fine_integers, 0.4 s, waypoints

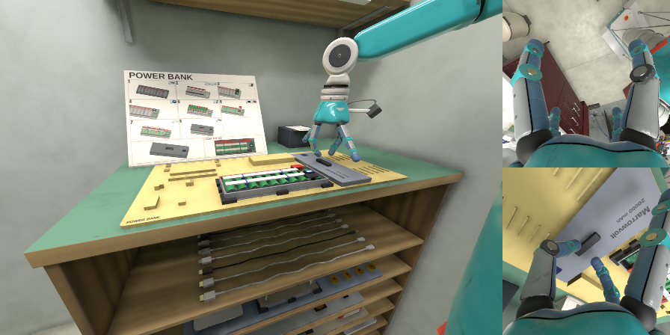R 356 -507 51, 1 0 -100, 40 92 0, 24, tips 0 -19 123, 96 0 109, 0 19 123, -96 0 109. L 387 290 431, 0 0 -100, 0 -100 0, 126, tips 0 73 123, 73 0 123, 0 -73 123, -73 0 123. Base. Head -41 21. Camera 148 -61 175, 70 -62 -35, -66 -75 0
35557,-50666,5051,6443,30650,-29,2423,0,-1897,12310,9624,0,10858,0,1867,12296,-9611,0,10865,38655,28973,43105,31413,1,-24,12610,0,7271,12312,7279,0,12308,0,-7280,12308,-7279,0,12308,0,0,0,-7212,3596

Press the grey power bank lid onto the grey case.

35509,-50560,2915,6355,30745,-229,2474,0,-1906,12310,9645,0,10910,0,1884,12298,-9663,0,10864,38661,28979,43100,31413,0,-14,12610,0,7273,12311,7281,0,12308,0,-7280,12308,-7280,0,12308,1,-3,-2,-7227,3599
